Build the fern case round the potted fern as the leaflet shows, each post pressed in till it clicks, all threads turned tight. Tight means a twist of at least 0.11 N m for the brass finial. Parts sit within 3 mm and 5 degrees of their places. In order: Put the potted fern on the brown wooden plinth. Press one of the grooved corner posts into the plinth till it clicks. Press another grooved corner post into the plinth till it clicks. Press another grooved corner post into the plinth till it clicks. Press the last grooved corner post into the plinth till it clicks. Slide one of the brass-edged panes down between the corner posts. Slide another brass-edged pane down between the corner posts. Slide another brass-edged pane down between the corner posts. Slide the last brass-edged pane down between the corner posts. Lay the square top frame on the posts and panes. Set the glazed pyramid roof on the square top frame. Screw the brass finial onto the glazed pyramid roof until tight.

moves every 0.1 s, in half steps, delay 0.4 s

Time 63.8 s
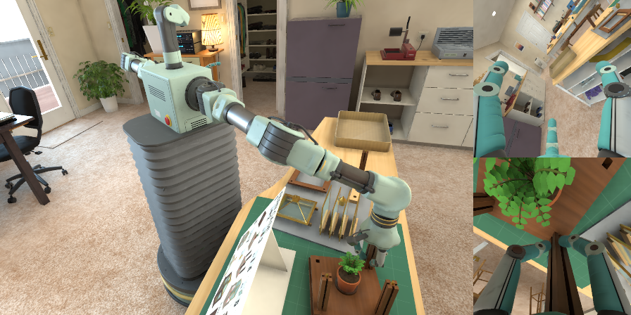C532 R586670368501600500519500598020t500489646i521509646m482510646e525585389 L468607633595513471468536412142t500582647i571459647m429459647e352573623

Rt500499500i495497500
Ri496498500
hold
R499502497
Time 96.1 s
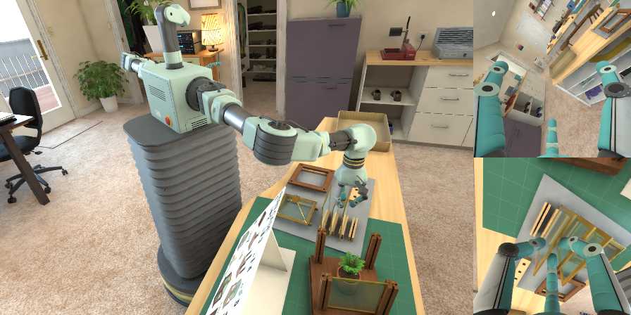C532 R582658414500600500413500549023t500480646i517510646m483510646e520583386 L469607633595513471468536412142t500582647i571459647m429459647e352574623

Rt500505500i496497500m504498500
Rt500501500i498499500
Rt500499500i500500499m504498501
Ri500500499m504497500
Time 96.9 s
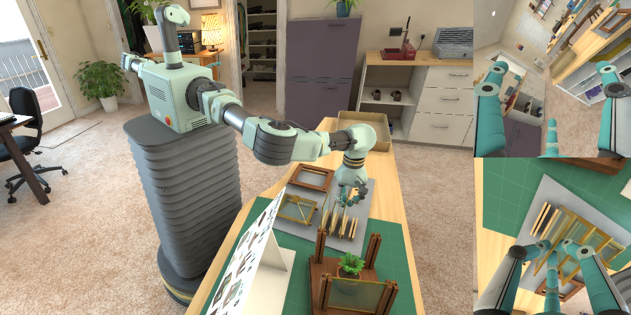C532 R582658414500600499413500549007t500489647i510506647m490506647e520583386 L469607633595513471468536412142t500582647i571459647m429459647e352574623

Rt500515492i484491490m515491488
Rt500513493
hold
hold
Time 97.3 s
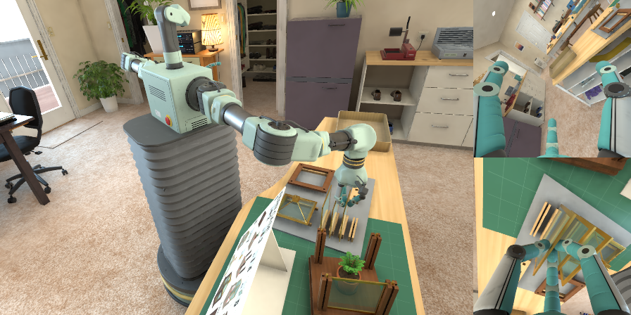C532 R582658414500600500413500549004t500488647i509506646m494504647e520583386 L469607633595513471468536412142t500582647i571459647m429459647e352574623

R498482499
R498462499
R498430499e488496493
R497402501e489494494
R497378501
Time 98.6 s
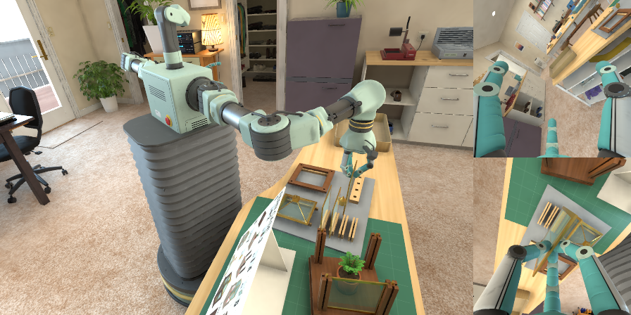C532 R582625412501600500412501548000t500490646i506505645m495504646e518578385 L469607633595513471468536412142t500582647i571459647m429459647e352574623

R496474364501478496500
R495484361501478496500
R497490360501480496500e512482507
R495494359501480496500e525486514
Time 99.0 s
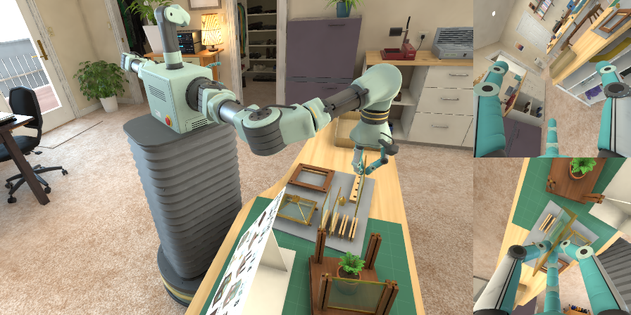C532 R582613395502600502408501540000t500490646i506505645m495504646e514573384 L469607632595513471468536412142t500582647i571459647m429459647e352574623

R497502366500480496500e544490519
R496512387499482497500
R497520413499488497500
R496518447
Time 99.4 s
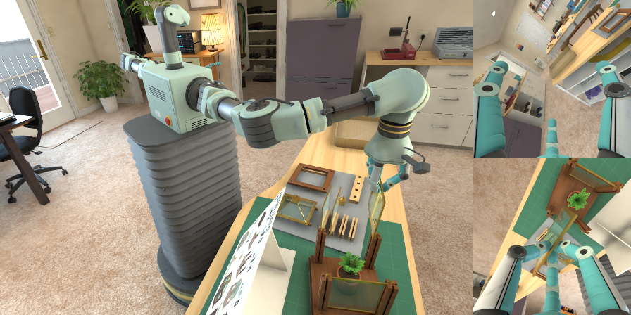C532 R582610372503600504404502528000t500490646i506505645m495504646e513568384 L469607632595513471468536412142t500582647i571459647m429459647e352574623

hold
hold
hold
hold
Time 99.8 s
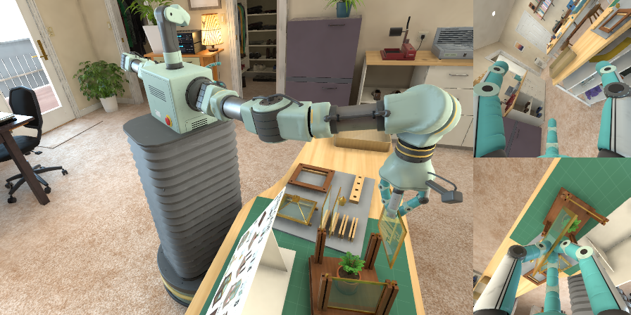C532 R582613354504600505402503520000t500490646i506505645m495504646e520567388 L469607632595513471468536412142t500582647i571459647m429459647e352574623

hold
hold
hold
hold
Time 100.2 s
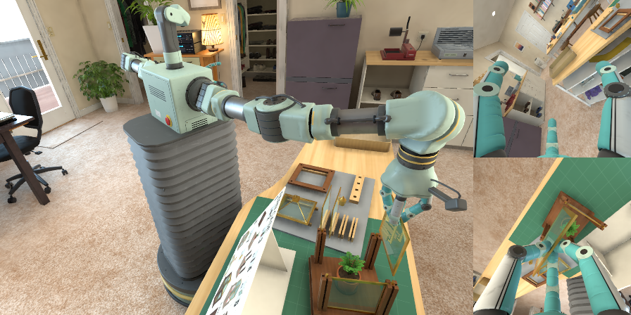C532 R582614352505600504402504519000t500490646i506505645m495504646e522568389 L469607632595513471468536412142t500582647i571459647m429459647e352574623

hold
R495498502500498500500t500513493m514492491
R495504502499498502500
R495508502
R496510500
R497510501
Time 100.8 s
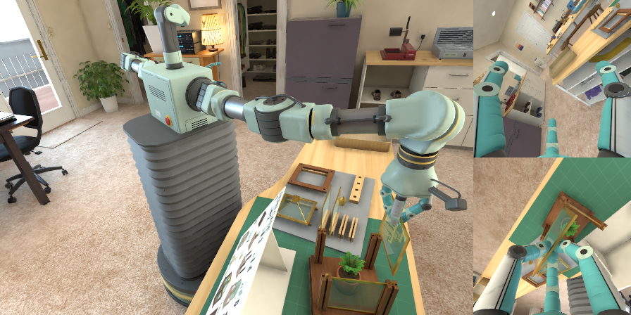C532 R582614352505600504402504519000t500490646i506505645m495504646e522568389 L469607632595513471468536412142t500582647i571459647m429459647e352574623

R497510501
R497510501
R496510499
R496510499
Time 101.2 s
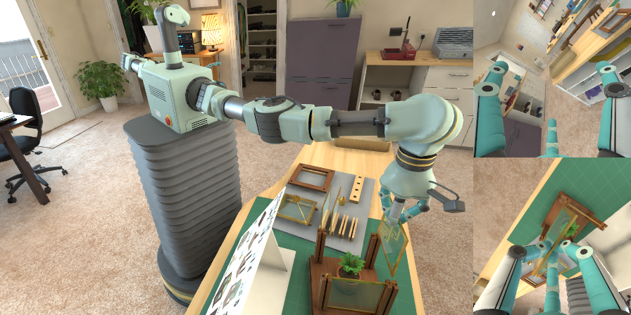C532 R582616353504600504402503518000t500491646i506505645m495505646e522568388 L469607632595513471468536412142t500582647i571459647m429459647e352574623

R497508497
R496506494
R497506497497500501500
R496508499
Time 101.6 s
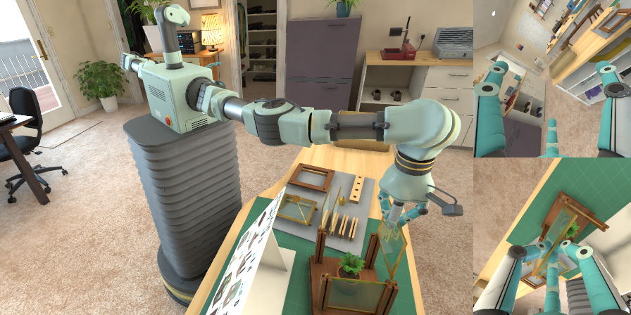C532 R582618353504600504402503518000t500491646i506505645m495505646e521569388 L469607632595513471468536412142t500582647i571459647m429459647e352574623

R499508504496500500500
R498508506496500500500t500512494m514490490
R499508508493500502500
R498508510493500502500
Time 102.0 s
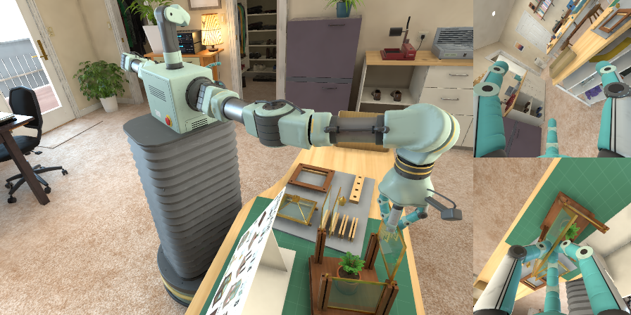C532 R581620352503600503402503518000t500491646i506505645m495505646e521570388 L469607632595513471468536412142t500582647i571459647m429459647e352574623

R498506510
hold
R499500504498500499500
hold
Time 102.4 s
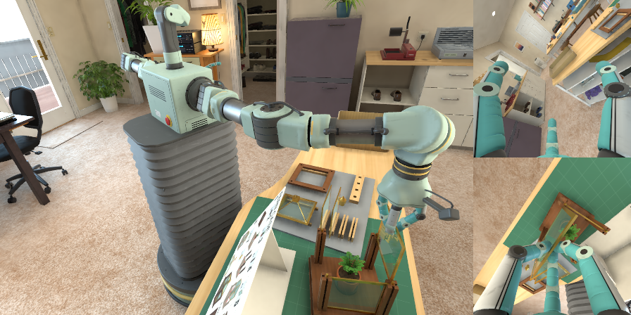C532 R582622353503600500402502518000t500491646i506505645m495504646e519571387 L469607632595513471468536412142t500582647i571459647m429459647e352574623

hold
hold
R498516499
R498538499
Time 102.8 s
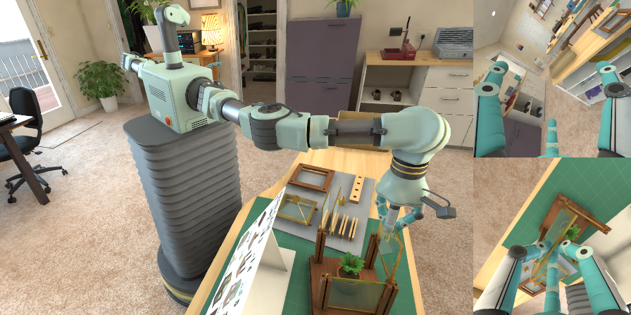C532 R582623354502600498402503518000t500491646i506505645m495504646e518571386 L469607632595513471468536412142t500582647i571459647m429459647e352574623

R498566499
R498584499e493540495
R498594499e495544496
R497596501e499546497 Le498500499
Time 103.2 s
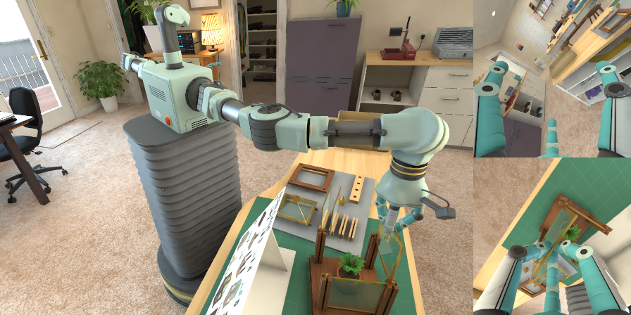C532 R582624354502600498402503518000t500491646i506505645m495504646e518572386 L469607632595513471468536412142t500582647i571459647m429459647e352574623

R497586501
R496572500
R496552499
R496534500
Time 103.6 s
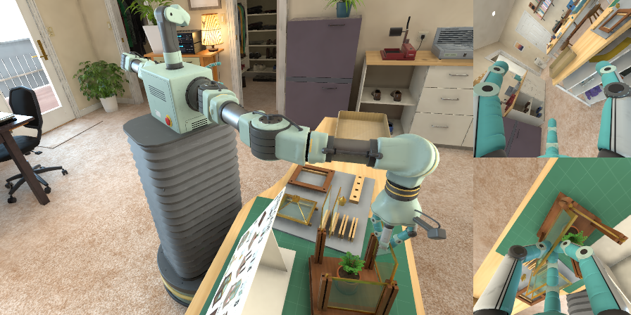C532 R582638354502600498402503518000t500490646i506505645m495504646e517577385 L469607632595513471468536412142t500582647i571459647m429459647e352574623

hold
hold
hold
hold
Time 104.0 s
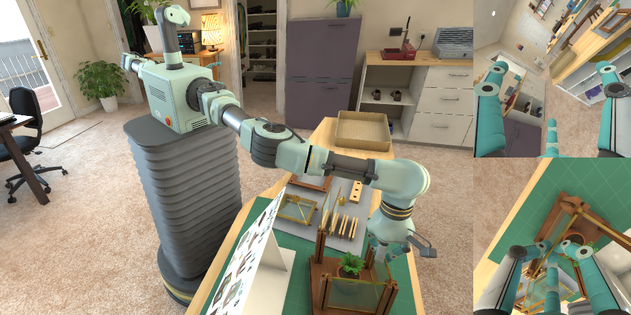C532 R582650354502600498402503518000t500490646i506504645m495504646e518583385 L469607632595513471468536412142t500582647i571459647m429459647e352574623

R498496499
hold
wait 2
Rt500511494i489493493m512493492
R496498500t500505498i495497497m505497497
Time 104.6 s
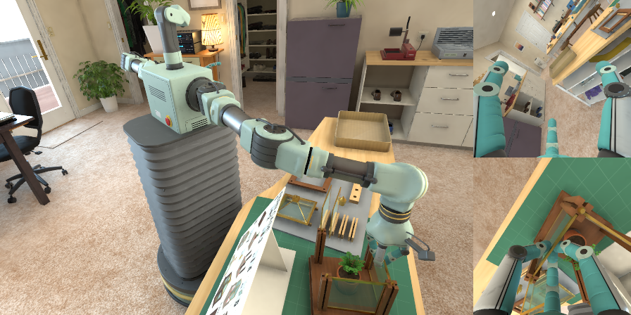C532 R582651354503600498402503518000t500490646i506504645m495504646e518584385 L469607632595513471468536412142t500582647i571459647m429459647e352574623

Rt500499500i501500500m499500500
Rt500498500i502501500m498501500
Rt500497500i503501500m497501500
Rt500497500i503502500m497502500
Rt500492499i507504500m491505500
Ri507504501
Rt500495500i506503501m493503501
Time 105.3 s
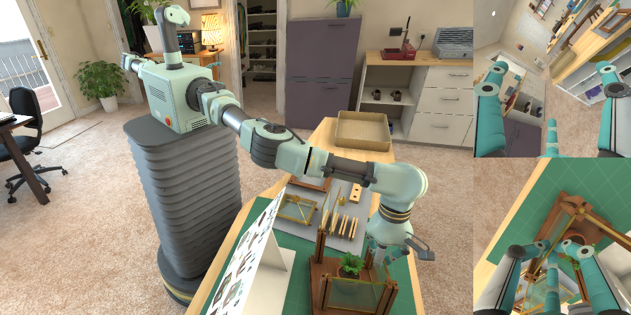C532 R582651354502600498402503518004t500488647i508505645m493505646e518584385 L469607632595513471468536412142t500582647i571459647m429459647e352574623

hold
Ri502501501
hold
R498494499m499500500
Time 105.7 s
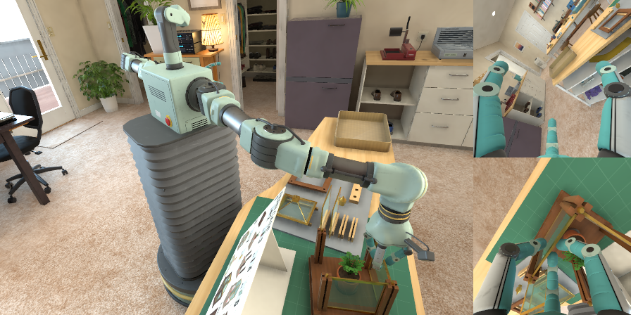C532 R582652354502600498402503518019t500480646i514509646m486509646e518584385 L469607632595513471468536412142t500582647i571459647m429459647e352574623

R497474503
R497450507
R493436523496502494500
R491434541488506487500
R488440560482510480500
R487456580478512474500e410504468
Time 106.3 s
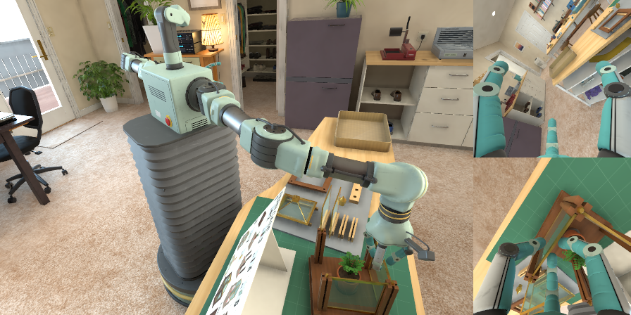C532 R582651354502600498402503518023t500479647i517510647m483510647e518583385 L469607632595513471468536412142t500582647i571459647m429459647e352574623

R485474601477514470500e416520474 Le498504499
R483494620479516466500e424532480 Le498504499
R482504632482518463500e438536487
R484510633497518475500
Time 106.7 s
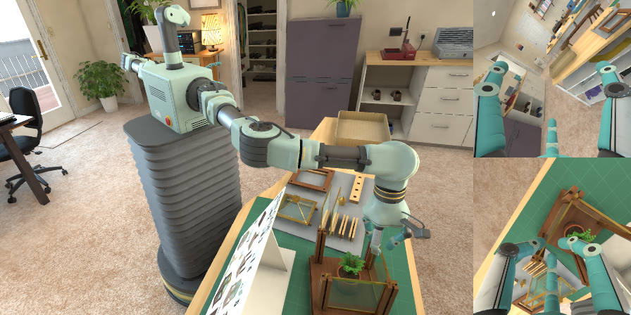C532 R581641359508599493402509520024t500479647i517510647m483510647e509580381 L469607632595513471468536412142t500582647i571459647m429459647e352574623

R485512629513516494500
R487514624525516512500
R489514620531516525500
R489516620533516532500e572500519
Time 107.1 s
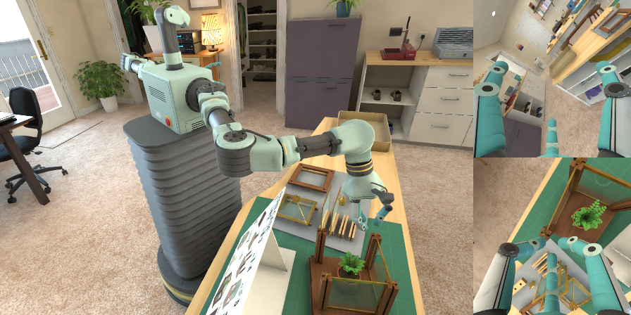C532 R579639376524595478408529526024t500479647i517510647m483510647e496584378 L468607632595513471468536412142t500582647i571459647m429459647e352574623

R490518618530516535500e576504525 Le497502497
R489524603523514530500e570506524
R492524584517512523500e556504521
R493520553e537506516
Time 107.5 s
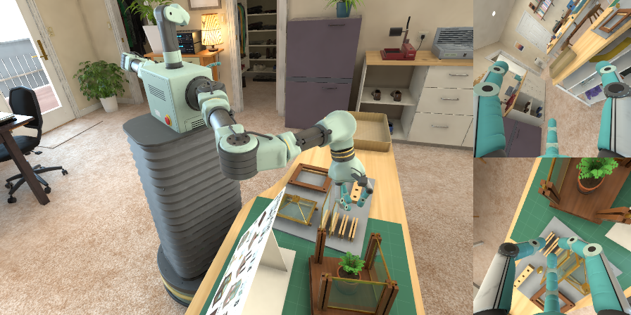C532 R577641397521596485411526537024t500479647i517510647m483510647e500585379 L469607633595513471468536412142t500582647i571459647m429459647e353574624

Re520506510
hold
R497500501502500501500
hold
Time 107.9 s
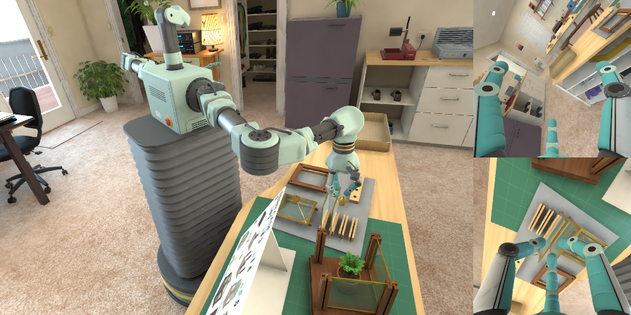C532 R575645415504600498412504547024t500479647i517510647m483510647e511585383 L469607633595513471468536412142t500582647i571459647m429459647e352574623

R498498499
R501504498
R503520497
R503538497
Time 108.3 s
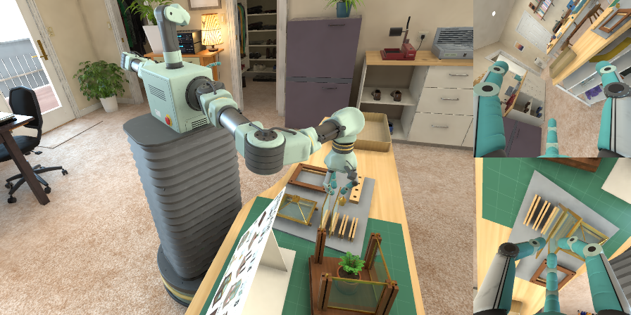C532 R575647419501600499413501549024t500479647i517510647m483510647e513586384 L468607632595513471468536412142t500582647i571459647m429459647e353573623

R503548499
R500548500
R498540499
R498528499
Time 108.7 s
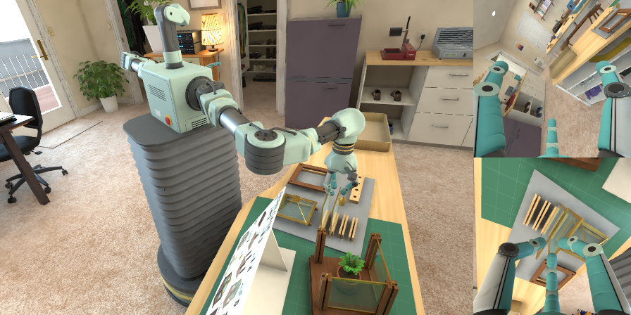C532 R575648419500600500413500548024t500479647i517510647m483510647e514586384 L469607633595513471468536412142t500582647i571459647m429459647e353573624

hold
R498504499
hold
hold
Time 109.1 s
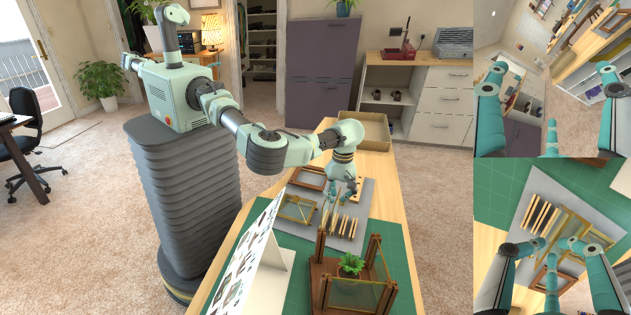C532 R575656419500600500412500548024t500479647i517510647m483510647e515587384 L469607633595513471468536412142t500582647i571459647m429459647e353573624

hold
hold
R499498497
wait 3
Rt500504500i497498500m503498500
Rt500505500i496497500m505498500
Rt500505500i496497500m505498500
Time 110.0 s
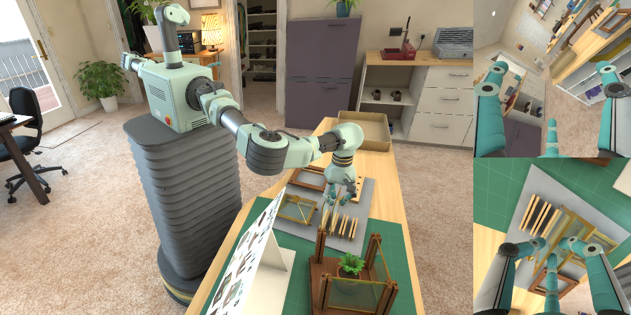C532 R575658418500600500413500548024t500479647i517510647m483510647e515587384 L469607633595513471468536412142t500582647i571459647m429459647e353573623

R498498499t500505500i495497500m505497500
Rt500505500i495497500m505497500
Rt500505500i495497500m505497500
Rt500505500i495497500m505497500
Rt500501500i495497500m505497500
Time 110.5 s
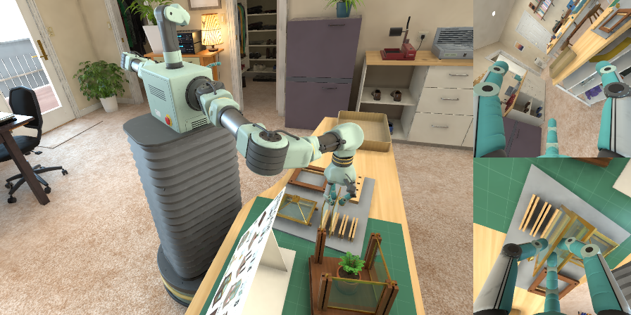C532 R575658418500600500413500548016t500484647i514508647m487508647e515587384 L469607633595513471468536412142t500582647i571459647m429459647e353573623

Ri494497499m501499499
Rt500506497i493496496m507496496
Rt500512494i489493492m512493492
Rt500516491i486490488m517490488
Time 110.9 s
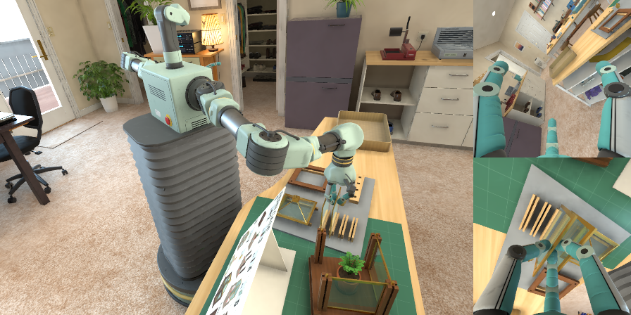C532 R575658418500600500413500548005t500489647i509505647m491505647e515587384 L469607633595513471468536412142t500582647i571459647m429459647e353573623

Ri486490489m516490489
hold
Rt500513493m515489490
hold
